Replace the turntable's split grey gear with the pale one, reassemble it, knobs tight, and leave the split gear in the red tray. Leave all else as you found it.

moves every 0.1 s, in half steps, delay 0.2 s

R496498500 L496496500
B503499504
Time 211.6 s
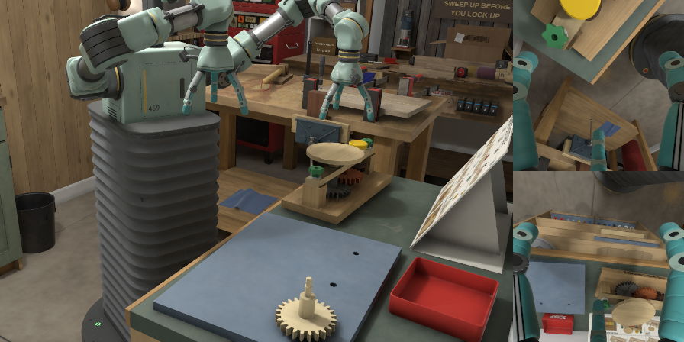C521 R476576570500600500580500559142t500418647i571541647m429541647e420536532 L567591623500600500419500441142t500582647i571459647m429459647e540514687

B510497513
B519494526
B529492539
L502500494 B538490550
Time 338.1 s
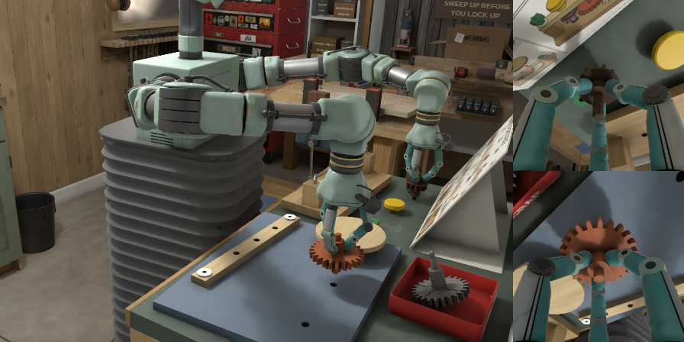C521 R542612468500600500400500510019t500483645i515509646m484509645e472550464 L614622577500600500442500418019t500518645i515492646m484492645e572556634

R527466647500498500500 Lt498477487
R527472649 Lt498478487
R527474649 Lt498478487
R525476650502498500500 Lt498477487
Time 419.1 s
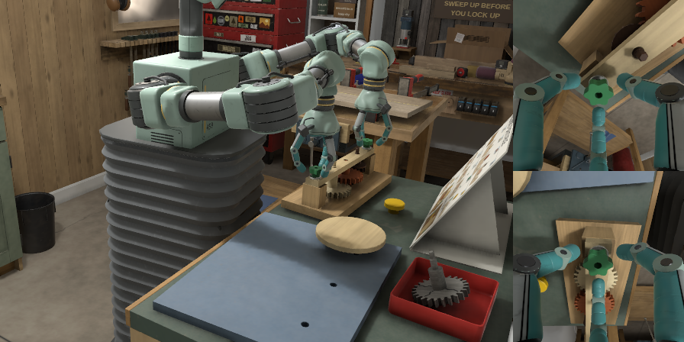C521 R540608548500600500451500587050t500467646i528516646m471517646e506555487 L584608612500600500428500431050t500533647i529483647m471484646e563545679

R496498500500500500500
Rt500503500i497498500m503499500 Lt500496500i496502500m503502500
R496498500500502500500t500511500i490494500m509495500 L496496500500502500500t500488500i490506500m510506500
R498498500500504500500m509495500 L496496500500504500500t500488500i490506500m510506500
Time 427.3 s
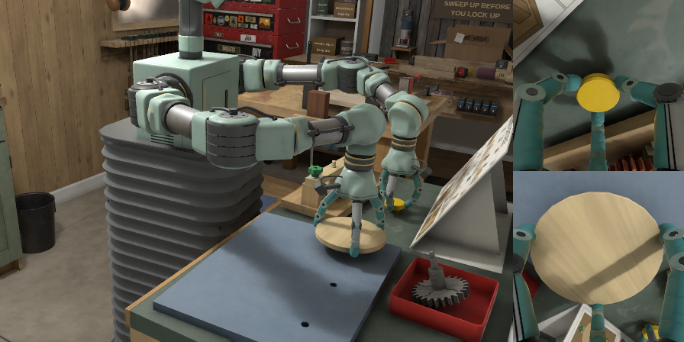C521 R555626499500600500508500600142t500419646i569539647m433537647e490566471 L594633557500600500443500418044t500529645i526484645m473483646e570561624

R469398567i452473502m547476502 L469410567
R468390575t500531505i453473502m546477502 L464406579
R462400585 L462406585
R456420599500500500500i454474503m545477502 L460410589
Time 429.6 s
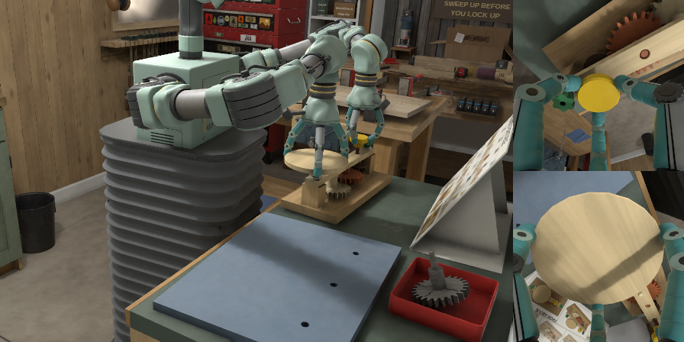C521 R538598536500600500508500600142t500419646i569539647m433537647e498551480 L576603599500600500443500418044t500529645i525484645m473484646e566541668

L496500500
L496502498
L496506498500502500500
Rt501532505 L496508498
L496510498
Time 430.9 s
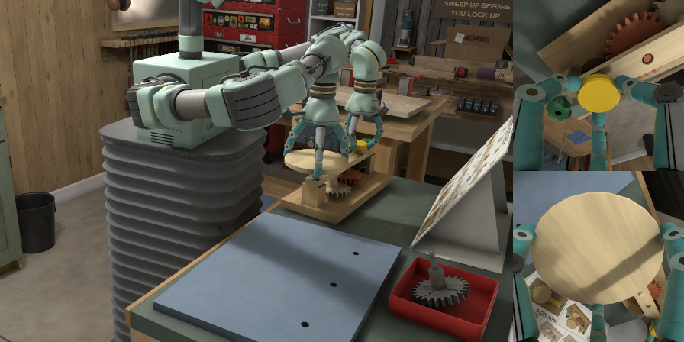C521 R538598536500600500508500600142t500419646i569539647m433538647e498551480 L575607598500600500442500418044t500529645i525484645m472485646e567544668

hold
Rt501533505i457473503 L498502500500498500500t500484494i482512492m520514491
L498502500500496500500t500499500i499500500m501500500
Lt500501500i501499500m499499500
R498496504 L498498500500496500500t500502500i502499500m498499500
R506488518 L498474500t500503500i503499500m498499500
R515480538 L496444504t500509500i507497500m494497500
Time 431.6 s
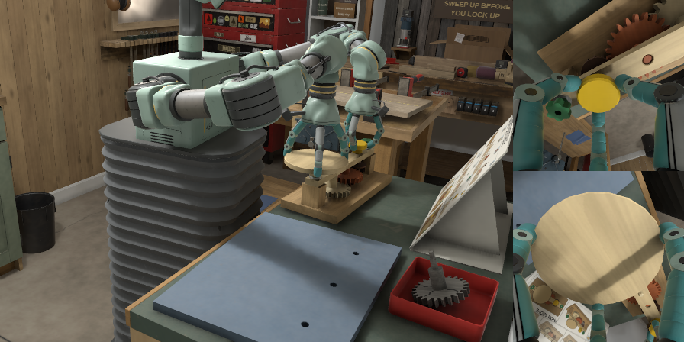C521 R538598536500600500508500600142t500419646i570539647m433538648e498551480 L575607598500600500444500417049t500531646i527483645m470483646e567544668

R529480565t501533505m541478503 L498414516t500510500i508496501m493496500
R540486587t501533505 L499404536i507497501
R548494605500502500500t501533505 L501418572t500504501i505498501
R552500611t501533505 L504444606500502500500m499499501
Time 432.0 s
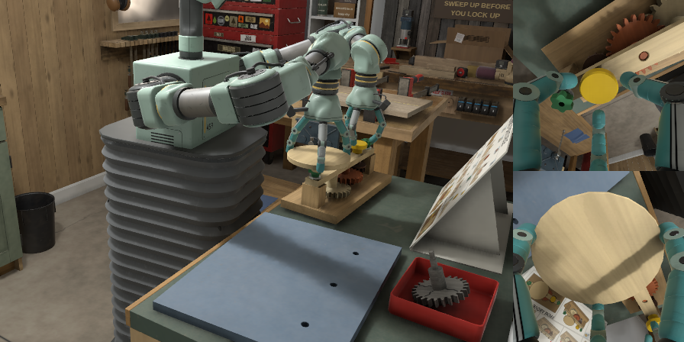C521 R541596542500600500508500600142t500419646i570539647m433538647e505549487 L575599599500600500444500417064t500541646i533480646m464480646e564538670

R550506609t501533505 L507468630
R546510601t502533505i456474503 L507482640
R536514579t502533505 L507486640500502500500
R525514558t502533505 L505490634502502500500
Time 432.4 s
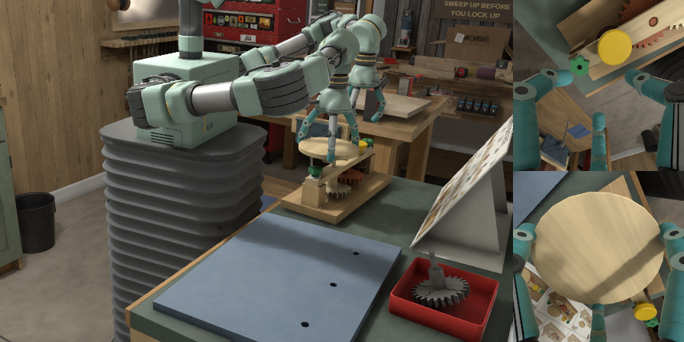C521 R550596559499600500509500600142t500419646i570539647m433538647e516549502 L577590616500600499444500417070t500543647i537478646m462478647e557537686

R513510530t502533505 L502490614
Rt502533505 L502492588502502500500
R500500502t502533505 L499494554
Rt502533505 L499496528
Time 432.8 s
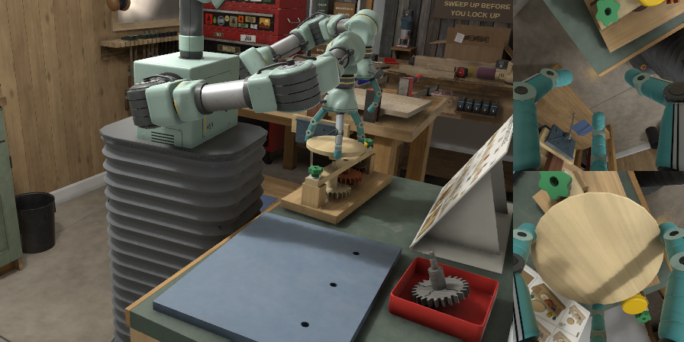C521 R555599569500600500509500600142t500419646i570539647m433538647e520550509 L578589638500600499443499418070t500543647i537478646m463478647e548541701

Rt502533505
Rt502534505
Rt502534505m540478503
Rt502534505
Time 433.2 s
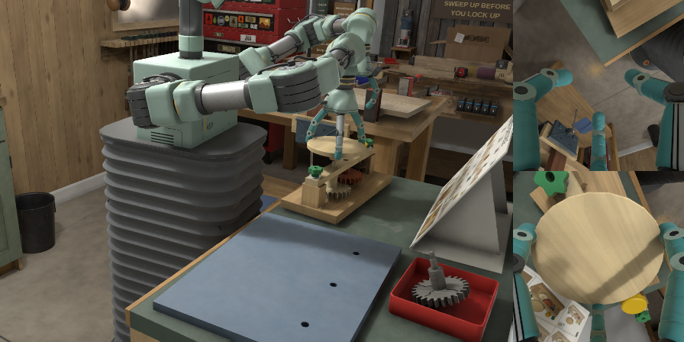C521 R555599569500600500509500600142t500420646i569539647m433538647e520551509 L578588642500600500443500418070t500543647i537478646m463478647e547541704

Rt502534505
Rt502534505
R494496498t502534505i457474503 L496496498
Rt502534505
Rt502534505
Rt502534505
Rt502534505 L498496498
Rt502534505m539479503
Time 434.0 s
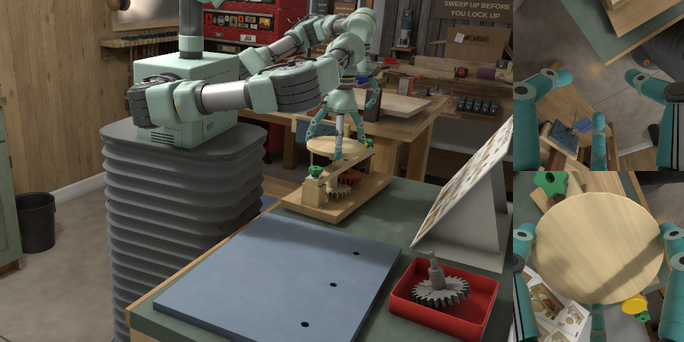C521 R554599569500600500509500600142t500420646i569539647m433538647e520551509 L578588642500600500443500418070t500543647i537478646m463478647e546541704

Rt502534505
R498500498t502534505
R498504500t502534505
R498508500t502534505
R496512500500498498500t502534505
R496512498t502534505
R496512498t502534505
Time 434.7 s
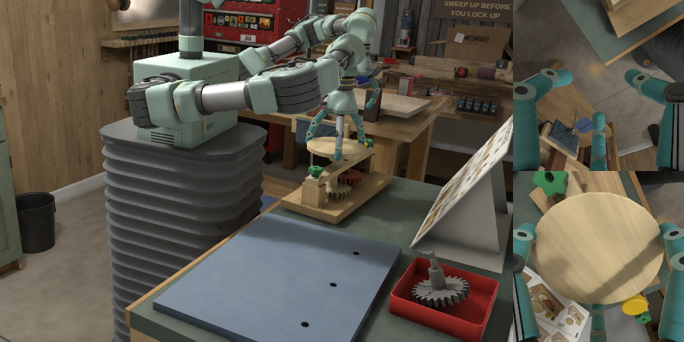C521 R555601569500600500509500600142t500420646i569539647m433538647e520552509 L578588642500600500443500418070t500543647i537478646m463478647e547541704

R496512498500500500500t502534505
R498512500t502534505m538479503
R498510500t502535505
Rt502535505
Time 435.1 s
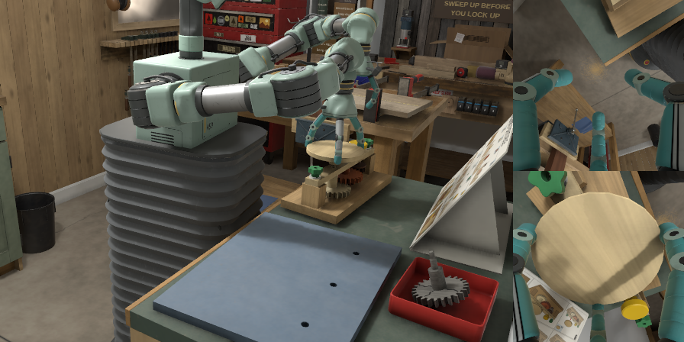C521 R555603569500600500508500600142t500420646i569539647m433538647e520553508 L578588642500600500443500418070t500543647i537478646m463478647e547541704

Rt502535505
Rt502535505
Rt502535505
Rt502535505i458474504
Rt502525505i468480505m528484504
Rt501509503i489493504m509495503
R496500498500498500500t500499500i501500500m499500500
R496500498500496500500t500498500i502501500m498501500 L496496498
Rt500497500i502501499m498501500
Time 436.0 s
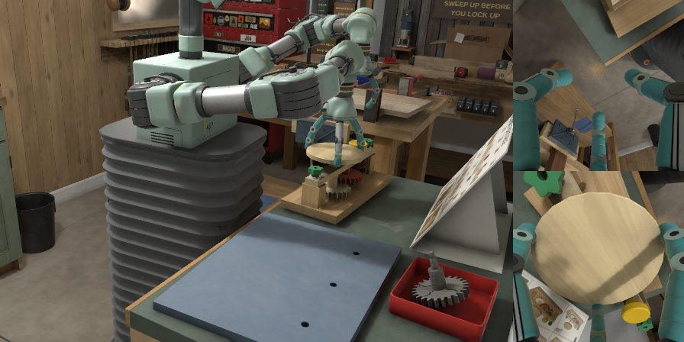C521 R555604569500600500508500600142t500419646i570539647m432538647e520554508 L578588642500600500443500418070t500543647i537478646m463478647e547541704

R498498498500496500500t500497499i502502498m497502499
R498494498t500489493i509506493m490506494
R496474500t500488492i512508491m488508492
R494448498500498498500t500492494i508505494m490507493
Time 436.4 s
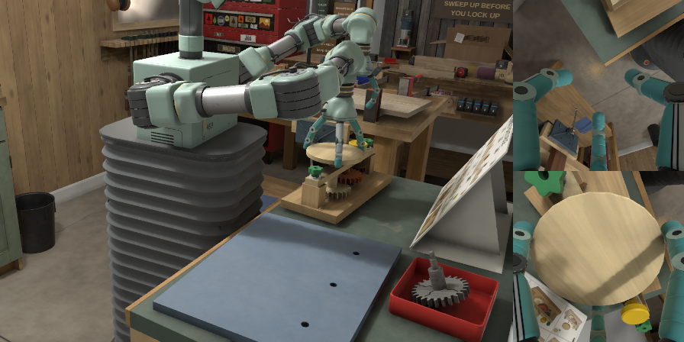C521 R555604569500600500506500600142t500414645i573541645m428540646e520554508 L578588642500600500443500418070t500543647i537478646m463478647e547541704

R486424492e488456500
R472410483
R445424465502502500500m499501499
R417444448
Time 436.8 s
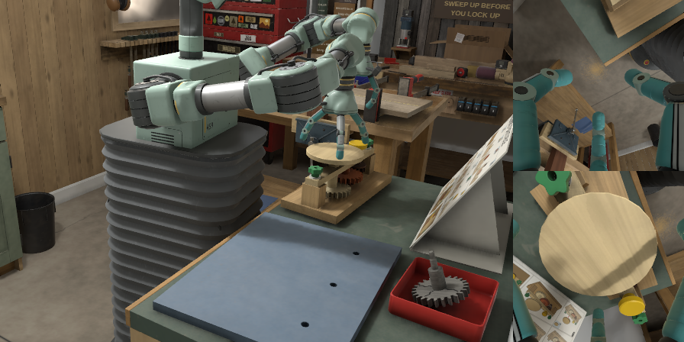C521 R554596568501600500505500600142t500404638i583547638m418547639e518547508 L578588642500600500443500418070t500543647i537478646m463478647e547541704

R399466434m500500499
R388480426500504502500
R388486426
R395488432
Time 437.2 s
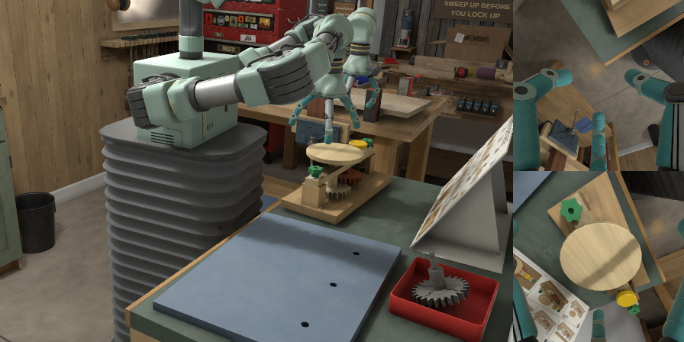C521 R542588560501600501506499600142t500404638i583547638m417548638e510544496 L578588642500600500443500418070t500543647i537478646m463478647e547541703

R409492444
R427494455500502500500
R453496471
hold
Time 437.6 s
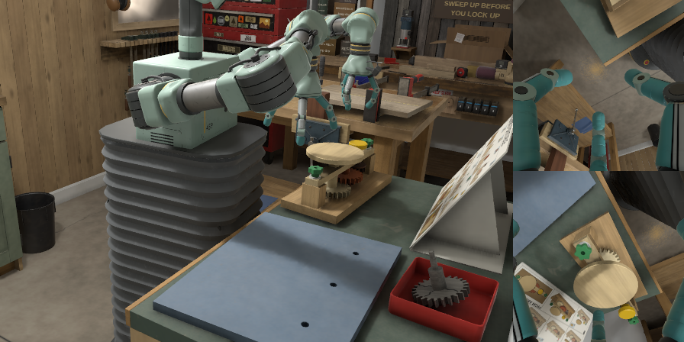C521 R526586550501600500508499600142t500404638i583547638m417548638e501545485 L578588642500600500443500418070t500543647i537478646m463478647e547541704

hold
hold
hold
hold
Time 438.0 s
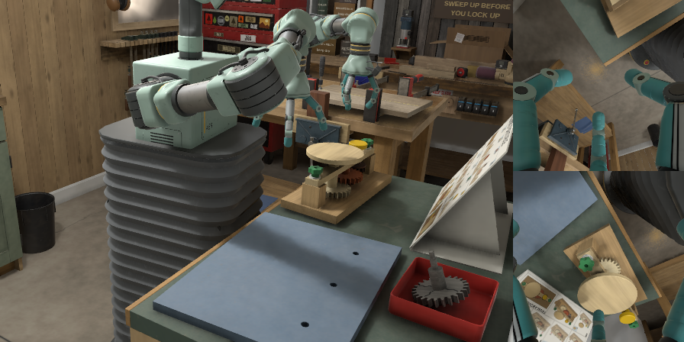C521 R522586547501600501508499600142t500404638i583547638m417548638e499545483 L578588642500600500443500418070t500543647i537478646m463478647e547541704

hold
hold
hold
hold
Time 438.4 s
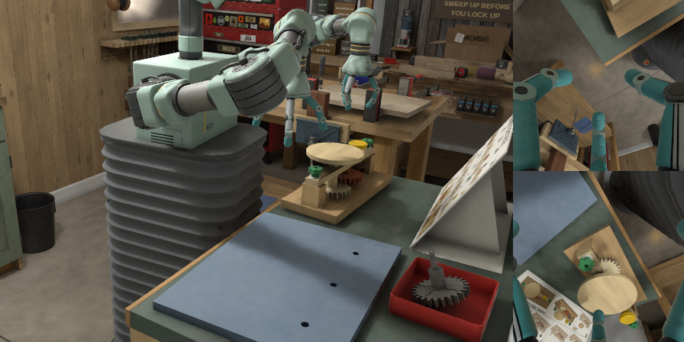C521 R522586547501600500508499600142t500404638i583547638m417548638e499545483 L578588642500600500443500418070t500543647i537478646m463478647e547541704

hold
hold
hold
hold
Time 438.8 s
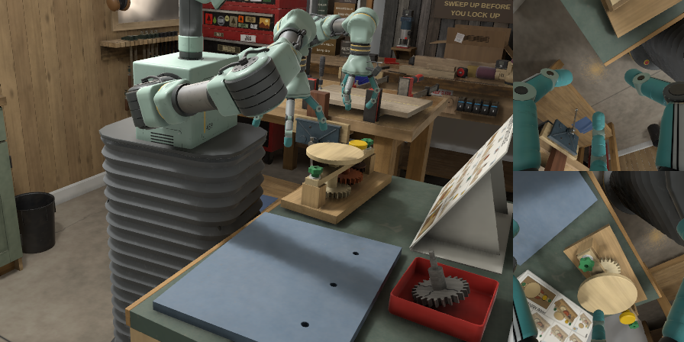C521 R522586547501600500508499600142t500404638i583547638m417548638e499545483 L578588642500600500443500418070t500543647i537478646m463478647e547541704

done
